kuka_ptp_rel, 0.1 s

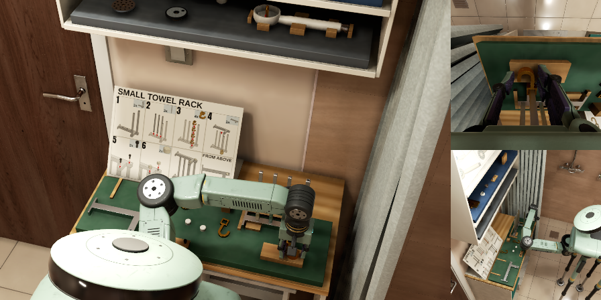R joints -23 102 78 113 82 96 90, 621 -253 73, 14 -1 -99, 2 100 0, 44. Torso joints 608. Base. Camera -354 -265 1375, 71 15 -69, 22 -97 1

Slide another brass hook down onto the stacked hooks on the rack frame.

PTP_REL {A1 -1.99, A2 0.34, A3 -1.70, A4 2.08, A5 -0.02, A6 -0.04, A7 1.14}
